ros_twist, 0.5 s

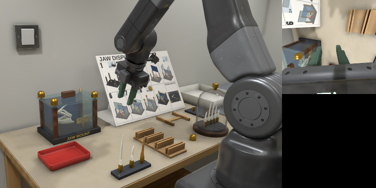R 549 -37 155, 35 -2 -94, -93 -12 -34, 37. Base. Camera -178 545 436, 72 -64 -27, -66 -75 4

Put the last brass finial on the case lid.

twist: {linear: {x: -0.141, y: -0.183, z: -0.052}, angular: {x: -0.22, y: 0.21, z: 0.40}}
gripper: {position: 0.037}
cmd_vel: {linear: {x: 0.000, y: 0.000}, angular: {z: 0.000}}
